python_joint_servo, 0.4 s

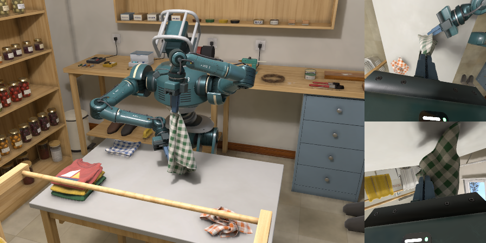R joints 80 18 -106 118 2 -64 92, 450 97 894, 74 55 -40, -60 80 -1, 2. L joints 119 32 -87 87 113 -104 140, 459 129 1136, 8 -5 -100, -98 17 -8, 3. Torso joints 329. Base. Camera 1664 582 1661, -86 -30 -41, -32 95 -2
right.servo_j([1.391, 0.312, -1.852, 2.056, 0.038, -1.118, 1.606])
right.gripper.move(0.002)
left.servo_j([2.083, 0.558, -1.521, 1.526, 1.969, -1.812, 2.444])
left.gripper.move(0.003)
torso.move(0.329)
base.move(0.000, 0.000, 0.000)

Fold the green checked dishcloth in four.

right.servo_j([1.437, 0.361, -1.849, 2.082, 0.117, -1.054, 1.563])
right.gripper.move(0.000)
left.servo_j([2.081, 0.566, -1.512, 1.520, 1.973, -1.807, 2.437])
left.gripper.move(0.005)
